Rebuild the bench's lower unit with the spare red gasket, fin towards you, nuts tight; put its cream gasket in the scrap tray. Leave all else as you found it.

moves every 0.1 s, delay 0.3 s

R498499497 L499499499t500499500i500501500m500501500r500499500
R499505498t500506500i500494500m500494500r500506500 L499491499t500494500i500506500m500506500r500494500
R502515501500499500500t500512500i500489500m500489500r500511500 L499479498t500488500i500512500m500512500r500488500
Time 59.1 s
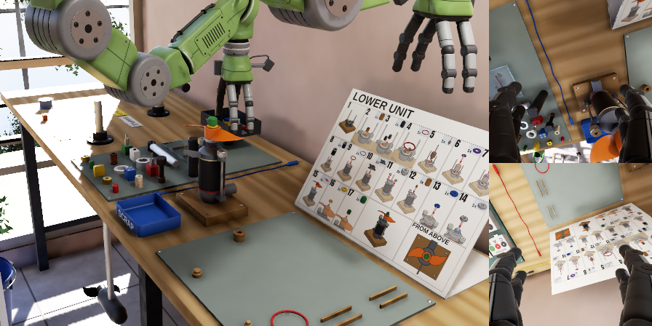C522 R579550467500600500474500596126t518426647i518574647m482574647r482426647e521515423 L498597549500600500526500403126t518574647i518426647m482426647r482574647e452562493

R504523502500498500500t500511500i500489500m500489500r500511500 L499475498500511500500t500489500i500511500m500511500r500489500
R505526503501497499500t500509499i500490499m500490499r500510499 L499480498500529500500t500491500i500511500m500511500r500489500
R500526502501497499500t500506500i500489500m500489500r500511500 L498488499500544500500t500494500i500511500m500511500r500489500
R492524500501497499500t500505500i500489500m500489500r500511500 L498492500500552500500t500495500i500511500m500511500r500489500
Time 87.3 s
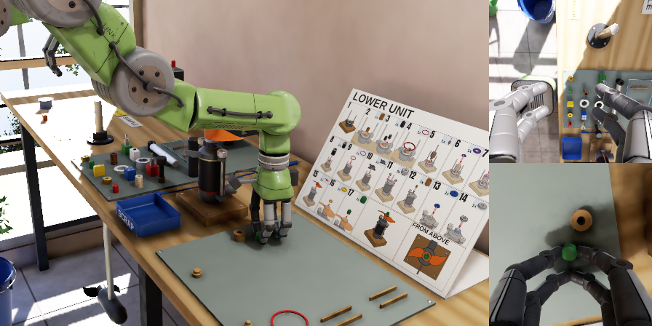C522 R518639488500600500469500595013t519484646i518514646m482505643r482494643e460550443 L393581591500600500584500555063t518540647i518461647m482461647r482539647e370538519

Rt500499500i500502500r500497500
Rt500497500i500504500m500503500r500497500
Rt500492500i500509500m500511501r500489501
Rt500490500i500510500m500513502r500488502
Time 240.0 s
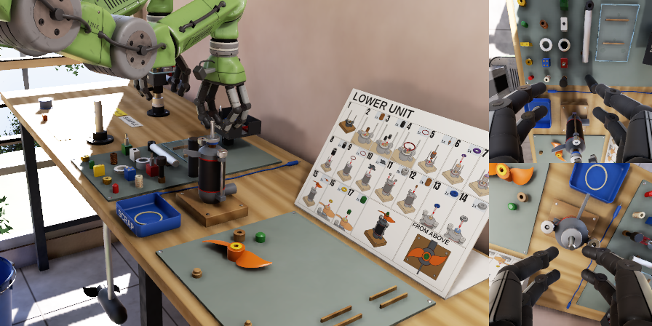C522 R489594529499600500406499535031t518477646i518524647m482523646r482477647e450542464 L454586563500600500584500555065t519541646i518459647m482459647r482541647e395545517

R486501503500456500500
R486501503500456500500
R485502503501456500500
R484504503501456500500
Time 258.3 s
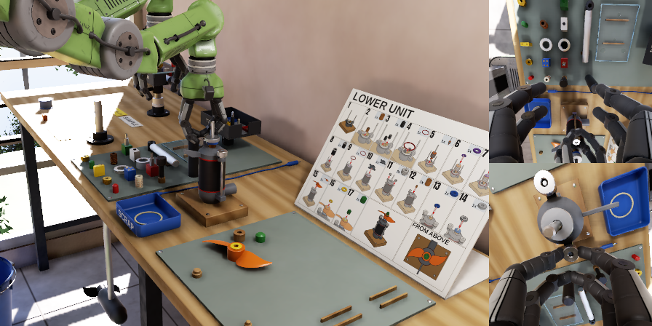C522 R480605535500600500404500473013t516486645i518515646m482505642r482495642e445543466 L454586563500600500584500555065t519541646i518459647m482459647r482541647e395545517

R499497499t500501500i500499500m500499500r500501500
Rt500499500i500501500m500501500r500499500
R499497499501498500500t500499500i500501500r500499500
R497498498501484500500t500499499i500501499m500501499r500499499
R495499496500469500500t500498499i500501499m500502499r500498499
R494499494500461499500i500502500m500502500r500498500
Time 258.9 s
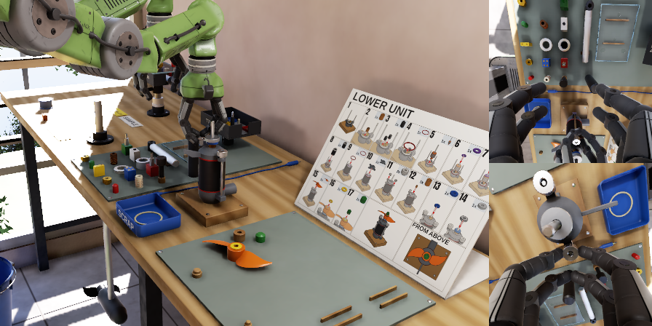C522 R479604536500600500404500472019t516483646i518518646m482507643r482493643e445544466 L454586563500600500584500555065t519541646i518459647m482459647r482541647e395545517

R495499494500462499500i500502500
R497500496500475500500i500501500
hold
Rt501499501m500506502r500495502
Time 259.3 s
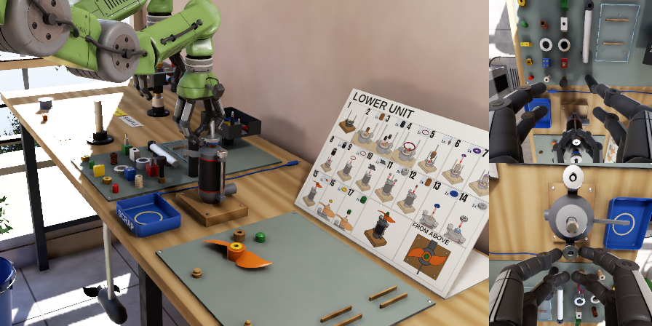C522 R477604534500600501432501426023t516481645i518520646m482509642r482491642e443545464 L454586563500600500584500555065t519541646i518459647m482459647r482541647e395545517

R500499498500500500500i500501501m500509503r500492503
Rt502498501m500509503r500491503
Rm500507502r500493502
Rt501501501i500498500m500500502r500500502
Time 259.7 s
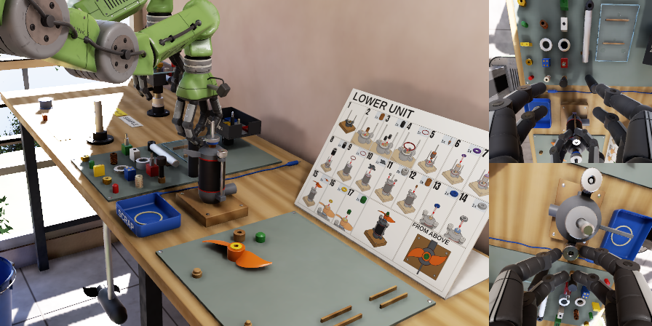C522 R477604534500600500435500424024t517481646i518520646m482513644r482487644e443545464 L454586563500600500584500555065t519541646i518459647m482459647r482541647e395545517

R499500498t500507501i500492500m500495501r500503501
R499501498t500510500i500490500m500496500
Rt500503500i500495500m500495500r500505500
Rt500499499i500500499m500495500r500505500
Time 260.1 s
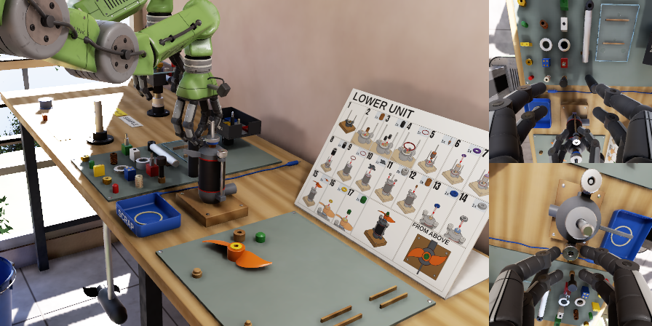C522 R477604534500600500435500424019t518483647i518518647m482516647r482484647e443545464 L454586563500600500584500555065t519541646i518459647m482459647r482541647e395545517

Rt500509497i500488496m500492497r500508497
Rt500524489i500469485m500474486r500526486
R499500499t500535480i500455470m500462472r500538472
R499500499500502500500t500537477i500451465m500464471r500537471
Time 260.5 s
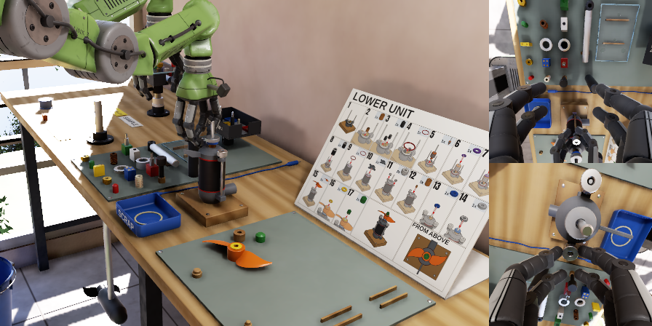C522 R477604534500600500435500424018t518483647i518517647m482510646r482489646e443545464 L454586563500600500584500555065t519541646i518459647m482459647r482541647e395545517

R499499500500511500500i500452465
R500499501500521500500m500465473r500535473
R501499502500526500500
R501499503501528500500
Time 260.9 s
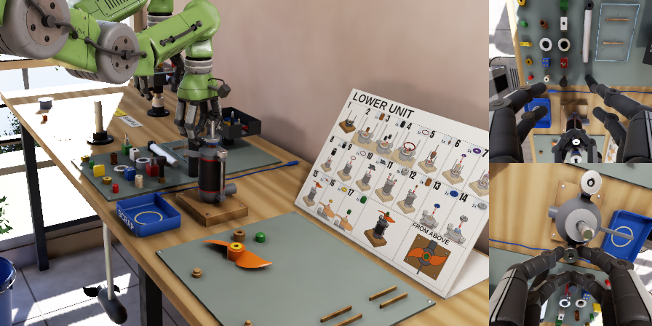C522 R478605534500600500431500428013t518486646i518515646m482505642r482495642e443545464 L454586563500600500584500555065t519541646i518459647m482459647r482541647e395545517

R501498503501529500500
R500498504501527501500
R500499503500518500500
hold
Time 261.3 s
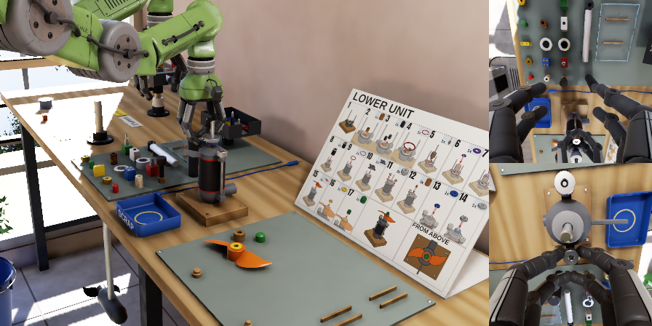C522 R480604534500600500407500463013t517486646i518515646m482505642r482495642e444544465 L454586562500600500584500555065t519541646i518459647m482459647r482541647e395545517

hold
hold
R498498501t501519491i500472486m500480488r500520488
R498497501t499500500i500499500m500499500r500501500
